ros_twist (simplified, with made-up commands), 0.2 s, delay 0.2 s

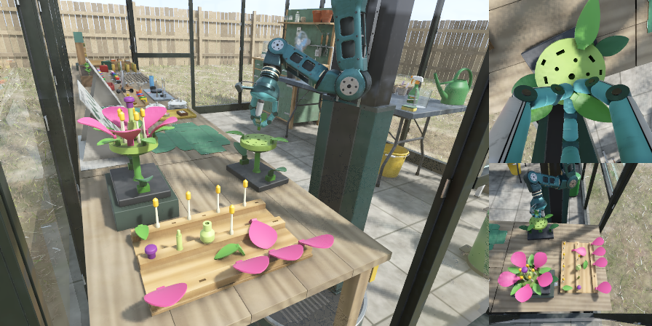R 207 -139 212, 3 -16 -99, -79 -60 7, 4, tips 0 -5 148, 11 7 151, -11 7 151. Base. Camera 821 645 509, -53 -74 -41, -82 56 4

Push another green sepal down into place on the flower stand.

twist: {linear: {x: -0.057, y: -0.013, z: 0.015}, angular: {x: 0.19, y: -0.05, z: -0.67}}
gripper: {position: 0.000}
thumb: {thumb_x: 0.000, thumb_y: 0.000, thumb_z: 0.000}
index: {index_x: 0.000, index_y: 0.000, index_z: 0.000}
middle: {middle_x: 0.000, middle_y: 0.000, middle_z: 0.000}
cmd_vel: {linear: {x: 0.000, y: 0.000}, angular: {z: 0.00}}
